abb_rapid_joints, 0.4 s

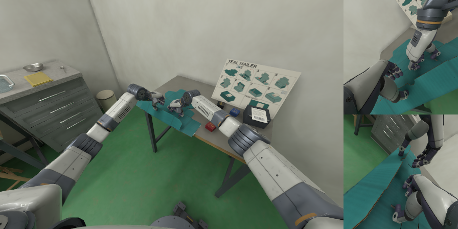R joints 66 4 -64 48 65 -54 -27, 705 44 800, 13 -6 -99, 49 87 1, 30, tips 16 15 107, 16 78 107, 6 44 75, -9 40 66, -21 39 60. L joints 51 27 -38 79 49 -62 -1, 704 155 859, 15 -8 -99, -86 48 -17, 44, tips 15 -17 125, 21 -75 125, 4 -76 125, -12 -76 122, -28 -78 109. Torso joints 624. Base. Head 6 44. Camera 126 8 1341, 72 8 -69, 11 -99 0
T_ROB_R: MoveAbsJ [66.4,3.7,-64.2,48.4,65.3,-53.5,-27.5], vmax, fine, tool0;
T_ROB_R: g_MoveTo 30.4;
T_ROB_R: Set_thumb [15.7,15.4,107.1];
T_ROB_R: Set_index [15.9,77.8,107.4];
T_ROB_R: Set_middle [6.3,43.7,74.7];
T_ROB_R: Set_ring [-9.5,40.4,66.1];
T_ROB_R: Set_little [-20.8,38.9,59.7];
T_ROB_L: MoveAbsJ [50.8,26.9,-38.0,78.7,48.5,-61.8,-0.9], vmax, fine, tool0;
T_ROB_L: g_MoveTo 44.0;
T_ROB_L: Set_thumb [15.0,-16.8,124.6];
T_ROB_L: Set_index [20.9,-75.5,125.1];
T_ROB_L: Set_middle [4.3,-76.2,125.0];
T_ROB_L: Set_ring [-12.3,-76.2,121.5];
T_ROB_L: Set_little [-27.8,-78.0,109.1];
Set_torso [624.5];
Set_base [0.0,0.0,0.0];
Set_head [6.4,43.6];

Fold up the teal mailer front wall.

T_ROB_R: MoveAbsJ [65.5,1.9,-64.2,43.5,66.5,-51.9,-30.9], vmax, fine, tool0;
T_ROB_R: g_MoveTo 31.9;
T_ROB_R: Set_thumb [17.5,14.6,108.0];
T_ROB_R: Set_index [15.9,79.1,109.9];
T_ROB_R: Set_middle [6.3,43.7,75.0];
T_ROB_R: Set_ring [-10.2,40.4,66.1];
T_ROB_R: Set_little [-21.2,38.8,60.1];
T_ROB_L: MoveAbsJ [51.4,23.8,-38.7,73.0,47.7,-57.9,-3.0], vmax, fine, tool0;
T_ROB_L: g_MoveTo 35.3;
T_ROB_L: Set_thumb [15.9,-26.9,123.6];
T_ROB_L: Set_index [21.4,-75.7,125.2];
T_ROB_L: Set_middle [3.8,-76.1,125.1];
T_ROB_L: Set_ring [-12.3,-76.8,121.5];
T_ROB_L: Set_little [-27.7,-78.7,109.1];
Set_torso [623.3];
Set_head [6.4,43.5];
